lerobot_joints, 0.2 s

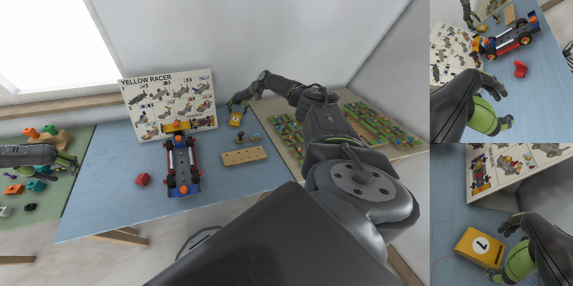R joints 72 56 -83 42 125 -59 -70, 567 -487 61, 1 0 -100, 76 65 0, 65, tips 15 7 124, 24 87 125, 7 87 125, -10 40 66, -21 39 60. L joints 83 54 -80 80 118 -77 -66, 504 251 179, 0 1 -100, -2 100 1, 33, tips 16 -23 124, 24 -70 126, 6 -71 125, -10 -41 66, -21 -39 59. Torso joints 365. Base. Camera 87 -41 587, 53 -33 -78, -53 -85 0
{"right_j1.pos": 71.8, "right_j2.pos": 56.2, "right_j3.pos": -83.4, "right_j4.pos": 41.6, "right_j5.pos": 125.3, "right_j6.pos": -58.8, "right_j7.pos": -70.1, "right_grip.pos": 68, "right_thumb_x.pos": 14.7, "right_thumb_y.pos": 6.9, "right_thumb_z.pos": 124.0, "right_index_x.pos": 24.0, "right_index_y.pos": 86.7, "right_index_z.pos": 125.3, "right_middle_x.pos": 6.6, "right_middle_y.pos": 87.0, "right_middle_z.pos": 125.4, "right_ring_x.pos": -9.5, "right_ring_y.pos": 39.9, "right_ring_z.pos": 65.7, "right_little_x.pos": -21.3, "right_little_y.pos": 39.2, "right_little_z.pos": 59.7, "left_j1.pos": 83.0, "left_j2.pos": 53.7, "left_j3.pos": -80.2, "left_j4.pos": 79.9, "left_j5.pos": 118.2, "left_j6.pos": -77.0, "left_j7.pos": -66.1, "left_grip.pos": 34, "left_thumb_x.pos": 15.5, "left_thumb_y.pos": -22.9, "left_thumb_z.pos": 124.4, "left_index_x.pos": 24.0, "left_index_y.pos": -70.3, "left_index_z.pos": 125.6, "left_middle_x.pos": 5.9, "left_middle_y.pos": -70.7, "left_middle_z.pos": 125.5, "left_ring_x.pos": -9.8, "left_ring_y.pos": -40.6, "left_ring_z.pos": 65.8, "left_little_x.pos": -21.4, "left_little_y.pos": -39.3, "left_little_z.pos": 59.4, "t1.pos": 364.6, "forward.pos": 0.0, "left.pos": 0.0, "turn_left.pos": 0.0}

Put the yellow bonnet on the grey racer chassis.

{"right_j1.pos": 69.1, "right_j2.pos": 54.6, "right_j3.pos": -82.1, "right_j4.pos": 39.1, "right_j5.pos": 126.1, "right_j6.pos": -57.8, "right_j7.pos": -72.5, "right_grip.pos": 67, "right_thumb_x.pos": 14.7, "right_thumb_y.pos": 6.6, "right_thumb_z.pos": 124.0, "right_index_x.pos": 24.0, "right_index_y.pos": 86.6, "right_index_z.pos": 125.3, "right_middle_x.pos": 6.6, "right_middle_y.pos": 87.2, "right_middle_z.pos": 125.4, "right_ring_x.pos": -9.6, "right_ring_y.pos": 39.8, "right_ring_z.pos": 65.7, "right_little_x.pos": -21.3, "right_little_y.pos": 39.3, "right_little_z.pos": 59.0, "left_j1.pos": 83.0, "left_j2.pos": 53.8, "left_j3.pos": -80.2, "left_j4.pos": 80.0, "left_j5.pos": 118.2, "left_j6.pos": -77.0, "left_j7.pos": -66.1, "left_grip.pos": 34, "left_thumb_x.pos": 15.6, "left_thumb_y.pos": -23.1, "left_thumb_z.pos": 124.4, "left_index_x.pos": 24.0, "left_index_y.pos": -70.4, "left_index_z.pos": 125.6, "left_middle_x.pos": 5.9, "left_middle_y.pos": -70.8, "left_middle_z.pos": 125.5, "left_ring_x.pos": -9.8, "left_ring_y.pos": -40.6, "left_ring_z.pos": 65.8, "left_little_x.pos": -20.8, "left_little_y.pos": -39.4, "left_little_z.pos": 58.8, "t1.pos": 364.7, "forward.pos": -0.1, "left.pos": 0.0, "turn_left.pos": 0.0}
